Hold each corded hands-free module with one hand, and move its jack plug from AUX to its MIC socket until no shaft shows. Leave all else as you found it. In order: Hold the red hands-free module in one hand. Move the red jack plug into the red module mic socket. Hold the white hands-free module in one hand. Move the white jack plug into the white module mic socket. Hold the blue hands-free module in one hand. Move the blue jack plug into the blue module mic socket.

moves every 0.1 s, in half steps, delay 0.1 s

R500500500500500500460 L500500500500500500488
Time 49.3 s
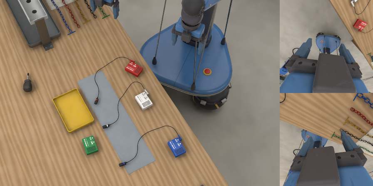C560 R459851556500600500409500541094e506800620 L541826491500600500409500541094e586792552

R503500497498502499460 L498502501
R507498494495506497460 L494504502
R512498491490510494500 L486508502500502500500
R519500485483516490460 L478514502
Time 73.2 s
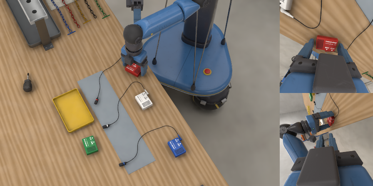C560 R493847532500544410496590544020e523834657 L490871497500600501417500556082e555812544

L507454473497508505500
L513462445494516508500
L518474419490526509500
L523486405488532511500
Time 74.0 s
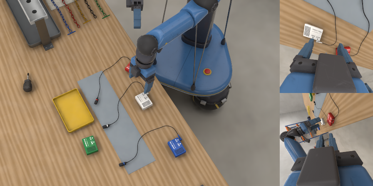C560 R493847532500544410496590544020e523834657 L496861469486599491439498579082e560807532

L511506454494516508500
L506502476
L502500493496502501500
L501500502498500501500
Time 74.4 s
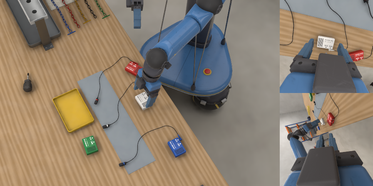C560 R493847532500544410496590544020e523834657 L499863457479597489450499587082e562803526

L499500502
hold
L500500500
L500510500
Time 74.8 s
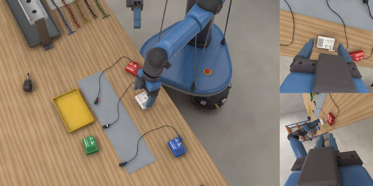C560 R493847532500544410496590544020e523834657 L499863457479597488450500587082e562803526

L500522500
L501530502
L501534502
L500530500
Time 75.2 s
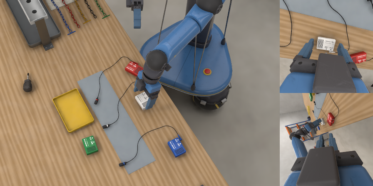C560 R493847532500544410496590544020e523834657 L499868457479597488450500587082e562803526

L500518500
hold
L501502502
L500500500499500498460
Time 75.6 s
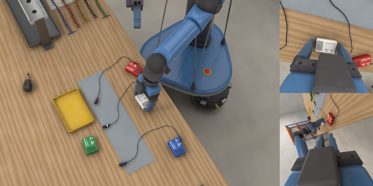C560 R493847532500544410496590544020e523834657 L499872457479597488450500587082e561802525

L500500500499500498460
L500498500500500500460
hold
L500500500500500500460
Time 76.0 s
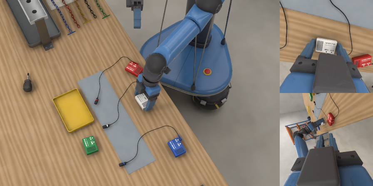C560 R493847532500544410496590544020e523834657 L499872457479597488450500587064e561802525

L500500500500500500490
L500500500500500500490
L500500500500500500490
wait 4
R500500494 L500490500
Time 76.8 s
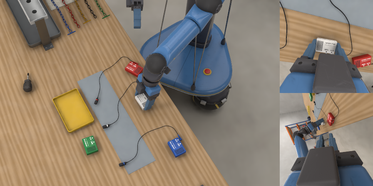C560 R493847532500544410496590544020e523834657 L499872457479597488450500587064e561802525

R502500485 L501482502500498500500
R506500474498500501500 L502474501502494499500
R507502463498498501500 L505472503504488499500
R510504452498496501500 L508478506508480498500
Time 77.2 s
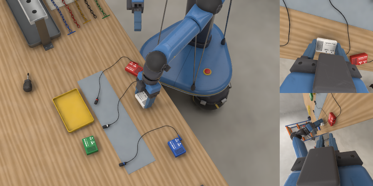C560 R494847526501543410495590543020e520836653 L499867458480597488446499584064e562803526

R512504443498496501500 L509488510512472497500
R511504441497498503500 L509492510512468497500
R513504441497498503500 L511494510512468497500
R513502441498496501500 L511494512514468496500
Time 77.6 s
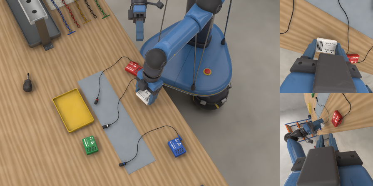C560 R497848513502541409493591541020e515839643 L501865460485599493428494569064e561803526

R511502441498496501500 L511492510514468496500
R513504441497496503500 L511492512512466497500
R513504441 L511492512512466497500
R512504443498498501500 L511494512513468495500
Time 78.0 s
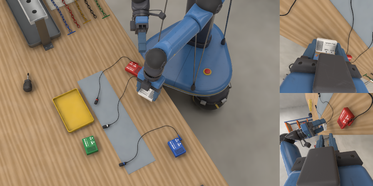C560 R499849501504540408491592539020e512840634 L503863462488599498414491550064e561802525

R509506446498496501500 L511492510513468495500
R508508450 L509492510512466497500
R507510455 L509492512512466497500
R504512462 L509494512514468496500
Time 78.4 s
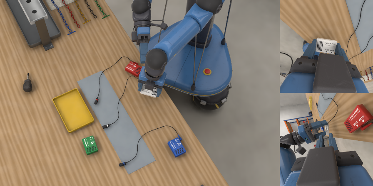C560 R501851488505539408490592538020e510840620 L506862464491599505403490522064e561800524

R503514464498500501500 L509492510514468496500
R502512468 L509492512512470497500
R502510477 L509494510510472497500
R502506485 L506494509508478498500
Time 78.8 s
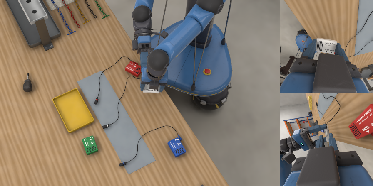C560 R501854481505538408490592537020e509840614 L508861467491599512400492498064e562800523

R501504489 L503496505506486498500
L503498503
L501498502502498499500
hold
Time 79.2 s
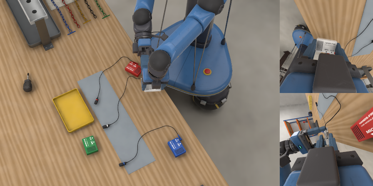C560 R501855479505538408490592537020e509840612 L508860467491599514401492491064e562800522

hold
R499502496
R499504490 L500498500498500501500
R502506483
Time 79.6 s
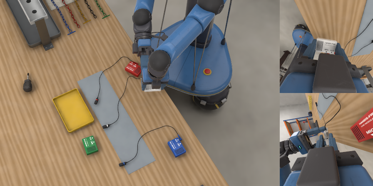C560 R501855479505538408490592537020e509839612 L508860467491599515401493491064e562799522

R503508479
R501508481502498499500
R501506487
R500502494500500500500
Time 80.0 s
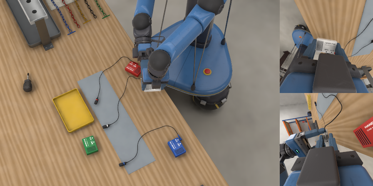C560 R502857474506539408490592538020e508839607 L508860467491599514401492491064e562800522

R499498498
hold
R501498502500500500480
hold
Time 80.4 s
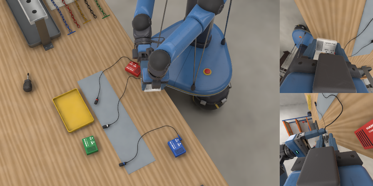C560 R501857474506539408490592538020e508838607 L508860467491599514401492491064e562800522

hold
R500500500
hold
hold
hold
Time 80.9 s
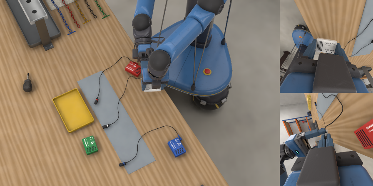C560 R502857474506539408490592538007e508839607 L508860467491599514401492491064e562800522

hold
R499498504
R499496511
R498494515
R499490521
R500490523 L503500495
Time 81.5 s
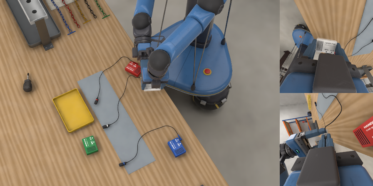C560 R501856476506539408490592538007e508839608 L508860468491598515401492492064e562800523

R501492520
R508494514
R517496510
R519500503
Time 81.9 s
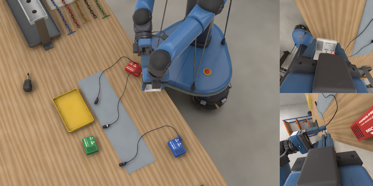C560 R503855480506539408490592538007e509839612 L508860467491599514401492491064e562800522

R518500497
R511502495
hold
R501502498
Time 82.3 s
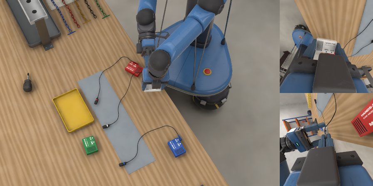C560 R506855479506539408490592538007e509840613 L508860467491599514401492491064e562800522

hold
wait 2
R499500498
R499500496
R500502494
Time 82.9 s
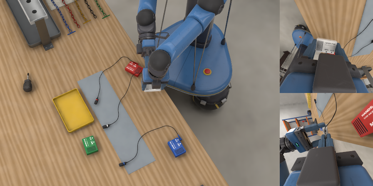C560 R506856478506539408490592538007e509839612 L508860467491599514401492491064e562800522

R502502491
R501502489
R499502490
R500502492
